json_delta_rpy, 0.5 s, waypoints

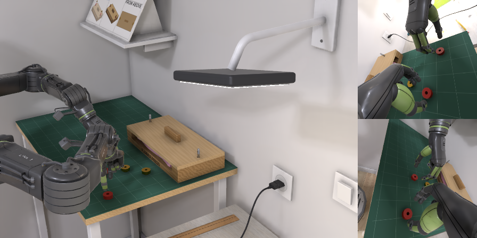R 368 -177 59, -1 1 -100, 50 86 0, 46, tips 15 16 125, 23 77 126, 6 77 125, -10 41 66, -21 39 60. L 415 -30 54, 0 0 -100, -50 87 1, 46, tips 15 -16 124, 24 -77 125, 6 -77 126, -10 -40 66, -21 -39 59. Base. Camera -64 -1379 805, 46 79 -40, 86 -51 -3

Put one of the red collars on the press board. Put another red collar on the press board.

{"right": {"position": {"x": 1.5, "y": -1.5, "z": -35.3}, "thumb": {"thumb_x": 0.1, "thumb_y": -0.3, "thumb_z": 0.0}, "index": {"index_x": 0.0, "index_y": -0.1, "index_z": 0.0}, "middle": {"middle_x": 0.0, "middle_y": -0.1, "middle_z": 0.2}, "ring": {"ring_x": -0.1, "ring_y": 0.4, "ring_z": 0.1}, "little": {"little_x": 0.8, "little_y": 0.0, "little_z": 0.0}}, "left": {"position": {"x": -1.6, "y": -3.0, "z": -37.1}, "grip": 0.47, "thumb": {"thumb_x": 0.1, "thumb_y": 0.2, "thumb_z": 0.0}, "index": {"index_x": 0.0, "index_y": -0.1, "index_z": 0.0}, "middle": {"middle_x": 0.8, "middle_y": 0.6, "middle_z": -0.8}, "ring": {"ring_x": 0.0, "ring_y": 0.1, "ring_z": 0.0}, "little": {"little_x": 0.3, "little_y": 0.0, "little_z": 0.1}}, "base": {"forward": -0.1, "left": 0.0, "turn_left": 0.0}}
